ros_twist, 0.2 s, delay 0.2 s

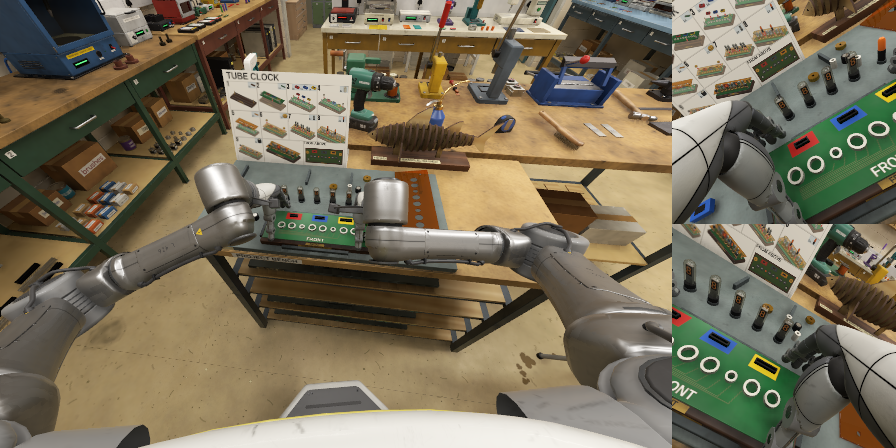R 531 -90 62, 1 13 -99, 98 -19 -1, 104, tips 9 -10 133, 25 109 136, 6 111 136, -12 111 131. L 572 118 64, -3 -11 -99, -98 19 0, 103, tips 9 9 133, 25 -110 136, 6 -111 136, -11 -113 131. Base. Head -4 50. Camera 132 -5 555, 64 -5 -77, -7 -100 0

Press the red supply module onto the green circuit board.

right_twist: {linear: {x: 0.001, y: 0.001, z: 0.084}, angular: {x: 0.00, y: 0.00, z: 0.00}}
right_gripper: {position: 0.103}
right_thumb: {thumb_x: 0.000, thumb_y: 0.000, thumb_z: 0.000}
right_index: {index_x: 0.000, index_y: 0.005, index_z: -0.004}
right_middle: {middle_x: 0.000, middle_y: 0.000, middle_z: 0.000}
right_ring: {ring_x: 0.000, ring_y: 0.000, ring_z: 0.000}
left_twist: {linear: {x: 0.000, y: 0.001, z: 0.083}, angular: {x: 0.00, y: 0.00, z: 0.00}}
left_gripper: {position: 0.104}
left_thumb: {thumb_x: -0.001, thumb_y: 0.005, thumb_z: 0.000}
left_index: {index_x: 0.000, index_y: -0.006, index_z: -0.005}
left_middle: {middle_x: 0.000, middle_y: 0.000, middle_z: 0.000}
left_ring: {ring_x: 0.000, ring_y: 0.000, ring_z: 0.000}
cmd_vel: {linear: {x: 0.000, y: 0.000}, angular: {z: 0.00}}
head: {pan: 0.00, tilt: 0.00}
